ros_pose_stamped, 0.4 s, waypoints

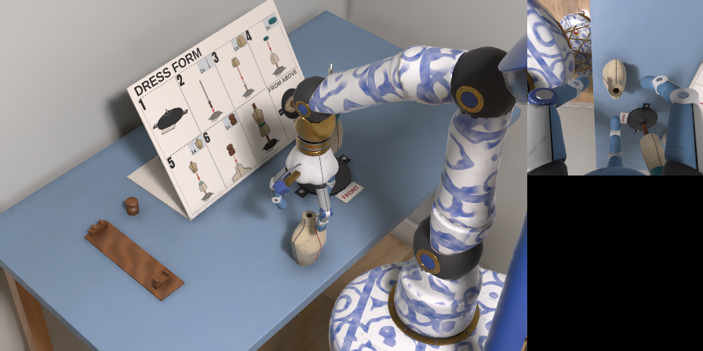R 321 -78 144, 0 1 -100, 68 -73 -1, 83, tips 0 -49 147, 43 25 146, -43 25 147. Base. Camera 7 972 1288, 26 -67 -70, -93 -36 0
pose: {position: {x: 0.3211, y: -0.0783, z: 0.1443}, orientation: {x: -0.931, y: -0.364, z: 0.000, w: 0.003}}
gripper: {position: 0.0831}
thumb: {thumb_x: 0.0000, thumb_y: -0.0495, thumb_z: 0.1466}
index: {index_x: 0.0427, index_y: 0.0248, index_z: 0.1463}
middle: {middle_x: -0.0430, middle_y: 0.0253, middle_z: 0.1465}
base: {forward: 0.0000, left: 0.0000, turn_left: 0.000}

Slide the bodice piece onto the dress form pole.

pose: {position: {x: 0.3215, y: -0.0807, z: 0.1203}, orientation: {x: -0.931, y: -0.364, z: 0.000, w: 0.004}}
gripper: {position: 0.0481}
thumb: {thumb_x: 0.0000, thumb_y: -0.0304, thumb_z: 0.1467}
index: {index_x: 0.0268, index_y: 0.0153, index_z: 0.1464}
middle: {middle_x: -0.0270, middle_y: 0.0159, middle_z: 0.1466}
base: {forward: 0.0001, left: -0.0001, turn_left: 0.000}
